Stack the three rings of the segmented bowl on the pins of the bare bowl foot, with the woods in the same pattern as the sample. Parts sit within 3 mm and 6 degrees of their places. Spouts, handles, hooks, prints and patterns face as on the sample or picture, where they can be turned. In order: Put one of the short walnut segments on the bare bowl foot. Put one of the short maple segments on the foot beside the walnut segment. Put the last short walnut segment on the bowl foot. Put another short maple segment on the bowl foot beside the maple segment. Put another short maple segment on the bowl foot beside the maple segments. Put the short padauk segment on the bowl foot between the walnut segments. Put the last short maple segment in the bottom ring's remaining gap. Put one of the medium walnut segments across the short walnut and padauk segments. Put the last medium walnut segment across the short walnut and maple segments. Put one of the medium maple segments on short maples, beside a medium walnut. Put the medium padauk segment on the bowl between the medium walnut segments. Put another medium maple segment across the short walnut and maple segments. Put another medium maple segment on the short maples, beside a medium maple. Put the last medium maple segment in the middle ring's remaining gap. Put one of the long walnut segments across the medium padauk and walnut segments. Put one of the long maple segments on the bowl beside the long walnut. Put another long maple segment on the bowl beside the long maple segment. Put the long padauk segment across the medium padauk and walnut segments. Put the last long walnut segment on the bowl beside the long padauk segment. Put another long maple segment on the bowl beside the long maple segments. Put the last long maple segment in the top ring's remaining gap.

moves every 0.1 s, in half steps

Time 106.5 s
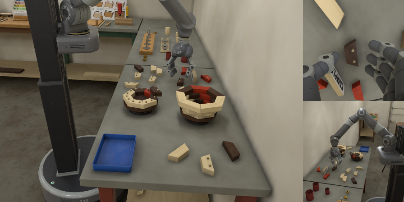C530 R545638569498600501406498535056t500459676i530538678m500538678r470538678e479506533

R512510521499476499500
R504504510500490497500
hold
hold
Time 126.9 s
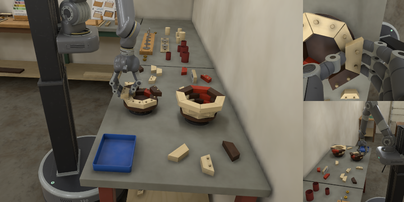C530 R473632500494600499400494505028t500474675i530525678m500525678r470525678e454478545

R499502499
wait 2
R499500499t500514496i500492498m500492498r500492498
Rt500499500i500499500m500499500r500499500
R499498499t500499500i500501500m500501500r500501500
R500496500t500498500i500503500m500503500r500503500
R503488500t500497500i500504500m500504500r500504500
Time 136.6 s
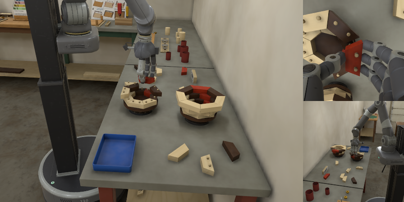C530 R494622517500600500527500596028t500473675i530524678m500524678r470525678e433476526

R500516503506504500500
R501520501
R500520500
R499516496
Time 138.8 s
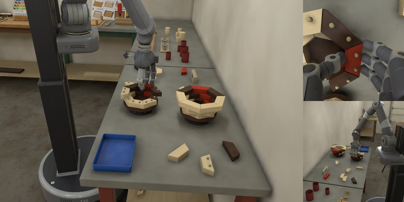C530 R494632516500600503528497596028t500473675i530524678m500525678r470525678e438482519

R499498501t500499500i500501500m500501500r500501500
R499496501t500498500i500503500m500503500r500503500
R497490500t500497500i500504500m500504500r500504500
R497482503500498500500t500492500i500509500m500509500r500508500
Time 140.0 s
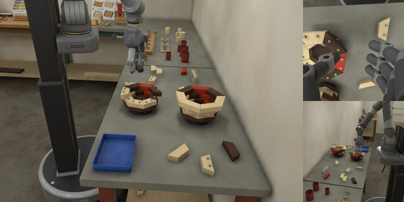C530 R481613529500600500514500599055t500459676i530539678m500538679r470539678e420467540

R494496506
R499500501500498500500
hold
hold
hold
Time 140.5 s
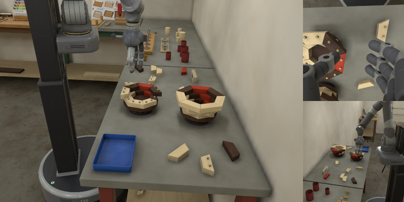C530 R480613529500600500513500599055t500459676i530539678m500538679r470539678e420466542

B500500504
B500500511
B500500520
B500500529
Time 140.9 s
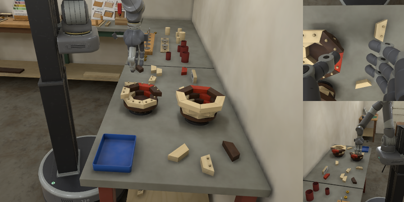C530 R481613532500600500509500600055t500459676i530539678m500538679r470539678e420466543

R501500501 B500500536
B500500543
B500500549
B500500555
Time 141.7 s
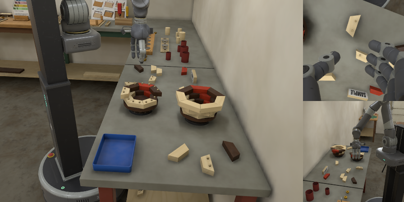C530 R487613564500600500476500597055t500459676i530539678m500538679r470539678e426466554

B500500577
B500500579
B500500580
B500500580
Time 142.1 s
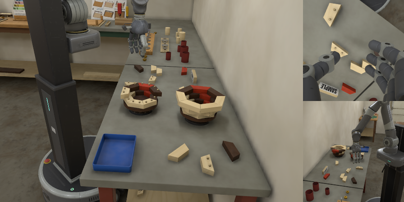C530 R485613587500600500453500589055t500459676i530539678m500538679r470539678e428466563

B500500580
B500500579
B500500577
B500500574
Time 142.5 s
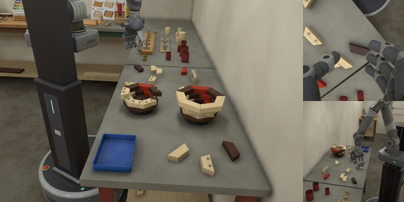C530 R476613610500600500433500574055t500459676i530539678m500538679r470539678e427466572

B500500570
B500500566
B500500560
B500500555
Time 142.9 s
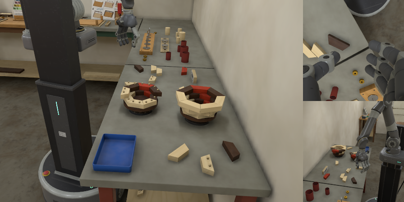C530 R465613626500600500419500559055t500459676i530539678m500538679r470539678e425466580

B500500548
B500500542
B500500534
B500500527
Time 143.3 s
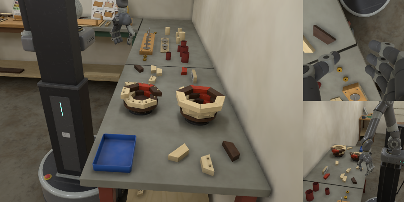C530 R456613636500600500412500548055t500459676i530539678m500538679r470539678e423466584

B500500519
B500500511
R501500499
hold
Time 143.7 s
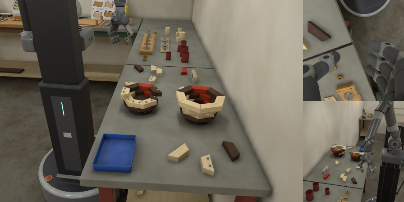C530 R453613638500600500410500544055t500459676i530539678m500538679r470539678e422466585

hold
hold
B499500500
B493500500
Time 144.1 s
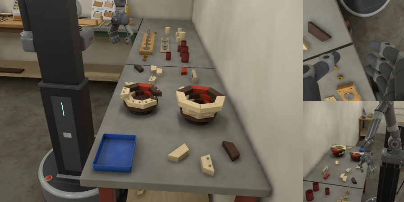C530 R454613638500600500410500544055t500459676i530539678m500538679r470539678e422466585

B483500500
B473500500
B464500500
B455500500
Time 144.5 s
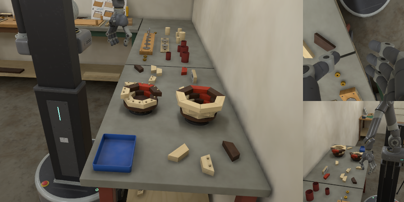C530 R452613625500600500410500544055t500459676i530539678m500538679r470539678e421466574

B448500499
B442500499
B438500499
B435500499
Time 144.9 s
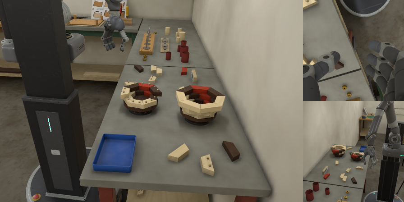C530 R449613598500600500410500545055t500459676i530539678m500538679r470539678e418466549

B435500500
B435500500
B437500499
B442500499
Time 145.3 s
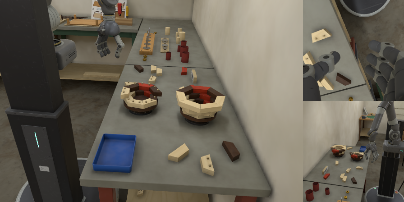C530 R446613569500600500411500545055t500459676i530539678m500538679r470539678e414466520

B448500500
B454500500
B462500500
B472500500
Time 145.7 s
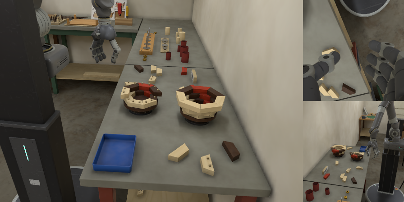C530 R444612550500600500411500545055t500459676i530539678m500538679r470539678e412466499

B482500500
B492500499
B498500495
B500500486
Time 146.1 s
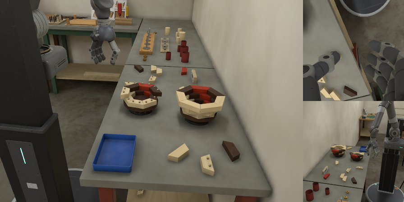C530 R444613547500600500411500546055t500459676i530539678m500538679r470539678e411466494

B500500473
B500500461
R501500499 B500500451
R501500499 B500500442
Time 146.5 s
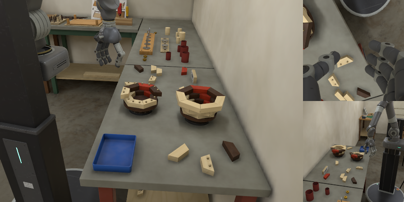C530 R453613537500600500418500557055t500459676i530539678m500538679r470539678e414466490

B500500435
B500500430
B500500427
R500500500 B500500425
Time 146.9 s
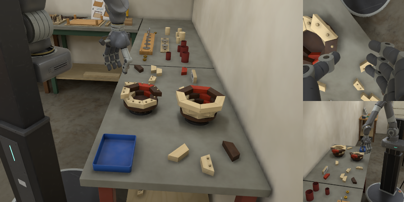C530 R465613520500600500432500573055t500459676i530539678m500538679r470539678e416466483

B500500426
B500500428
B500500433
B500500439
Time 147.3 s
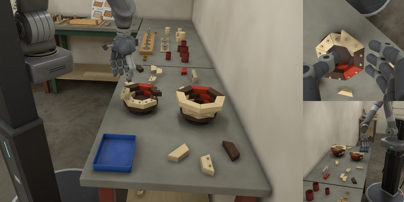C530 R473613500500600500450500586055t500459676i530539678m500538679r470539678e417466474

B500500448
B500500457
B500500468
B500500480
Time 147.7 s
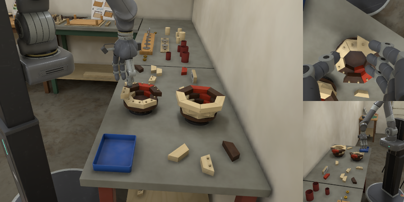C530 R476613488500600500461500592055t500459676i530539678m500538679r470539678e417466469

B500500491
R500500503
hold
hold
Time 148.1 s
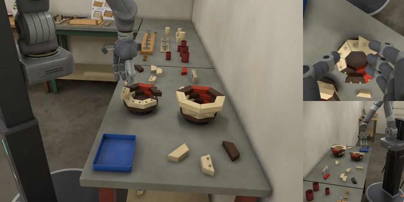C530 R476613488500600500461500592055t500459676i530539678m500538679r470539678e417466469

hold
R503500509500498500500
R507502521500494500500
R513504543500486500500
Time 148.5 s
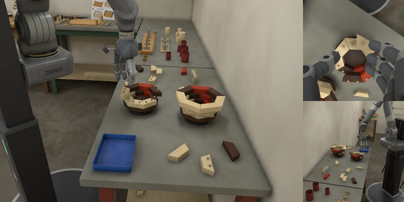C530 R477613491500600500458500591055t500459676i530539678m500538679r470539678e418467469

R521508563500480500500
R527510580500476500500
R529512588500472500500
R529516591500472500500
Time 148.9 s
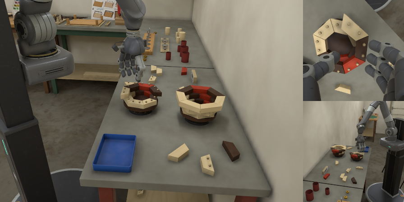C530 R483615509500600499441501581055t500459676i530539678m500538679r470539678e430471470

R529518591501472499500
R531520590501472499500
R529522588500472500500
R529524591501472499500
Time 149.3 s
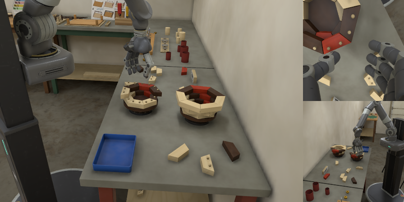C530 R489620530500600499425500566055t500459676i530539678m500538679r470539678e445479476

R529524588501472499500
R528526587501472499500
R528530587501472499500e559552538
R529532586500474500500e556556541
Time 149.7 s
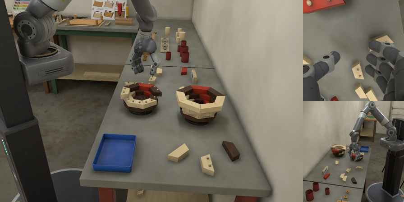C530 R496627549500600499412500548055t500459676i530539678m500538679r470539678e459489485

R529534586501474499500e548554551
R528536587501474499500
R526536583501474499500
R524534574501476499500
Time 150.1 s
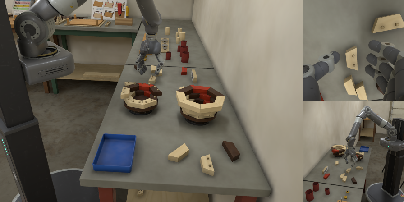C530 R502635568500600499404500529055t500459676i530539678m500538679r470539678e469502497

R521530563501480499500
R515520544501486499500
R508510526501492499500
R503504509
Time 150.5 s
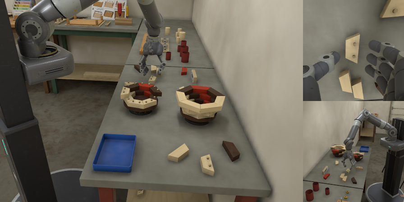C530 R505639577500600500402500520055t500459676i530539678m500538679r470539678e473510505

R501500501
hold
hold
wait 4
R501512499t500505500i500494499m500494499r500495500
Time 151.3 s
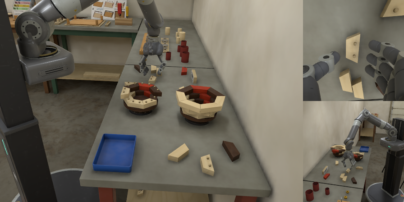C530 R505639577500600500402500521055t500459676i530539678m500538679r470539678e473510505

R503528497
R501540499i500495500r500495500
R499542499t500505500i500496500m500495500r500495500
R499532499t500505500i500496500r500495500
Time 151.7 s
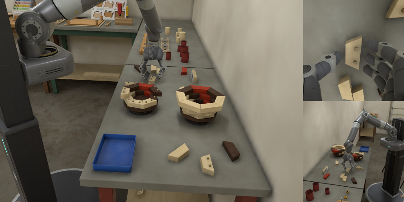C530 R505647577500600500402500521045t500464676i530533678m500532678r470533678e475515507

R500522500t500505500i500495500m500496500r500495500
Rt500505500i500495500m500496500r500495500
R501502499t500505500i500496500m500496500r500495500
Rt500505500i500496500m500496500r500495500
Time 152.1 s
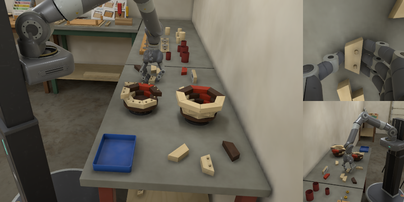C530 R505650577500600500402500521034t500470676i530527678m500527678r470527678e475516507

Rt500505500i500496500m500496500r500495500
Rt500499500i500495500m500496500r500499500
R500498500t500505498i500498499m500498499r500498499
R500490500t500516495i500494498m500494498r500493498
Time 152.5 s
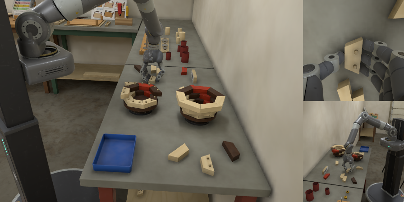C530 R505649576500600500402500521031t500470676i530525678m500525678r470525678e475516507

R500480497500504500500t500527489i500490496m500489496r500488496
R499466487500514500500t500528489i500487496m500487496r500486496
R499456476500528500500i500486495m500486495r500485495
R501458460500544500500i500485495e485462467
